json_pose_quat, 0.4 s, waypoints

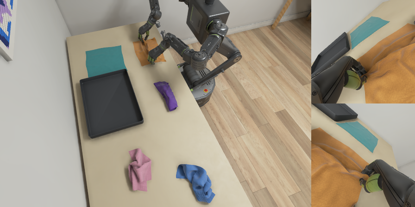R 463 -123 794, 2 5 -100, 100 0 2, 0, tips 16 45 121, 21 59 125, 4 58 124, -12 55 122, -27 58 109. L 464 112 794, 3 -4 -100, -100 3 -3, 1, tips 16 -43 122, 20 -59 125, 4 -60 124, -13 -56 122, -27 -58 109. Base. Camera 789 1081 1835, -17 -49 -85, -94 33 0
{"right": {"position": [0.463, -0.123, 0.794], "rotation": [0.011, -0.708, -0.706, -0.024], "gripper": 0.000, "thumb": [0.016, 0.045, 0.121], "index": [0.021, 0.059, 0.125], "middle": [0.004, 0.058, 0.124], "ring": [-0.012, 0.055, 0.122], "little": [-0.027, 0.058, 0.109]}, "left": {"position": [0.464, 0.112, 0.794], "rotation": [0.006, 0.697, -0.717, 0.024], "gripper": 0.001, "thumb": [0.016, -0.043, 0.122], "index": [0.020, -0.059, 0.125], "middle": [0.004, -0.060, 0.124], "ring": [-0.013, -0.056, 0.122], "little": [-0.027, -0.058, 0.109]}, "base": [0.000, 0.000, 0.000]}

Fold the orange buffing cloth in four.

{"right": {"position": [0.465, -0.124, 0.808], "rotation": [0.012, -0.702, -0.711, -0.022], "thumb": [0.017, 0.055, 0.117], "index": [0.020, 0.049, 0.122], "middle": [0.004, 0.057, 0.123]}, "left": {"position": [0.465, 0.112, 0.809], "rotation": [0.007, 0.697, -0.717, 0.022], "gripper": 0.000, "thumb": [0.017, -0.055, 0.117], "index": [0.020, -0.050, 0.122], "middle": [0.004, -0.057, 0.123], "ring": [-0.013, -0.057, 0.122]}}
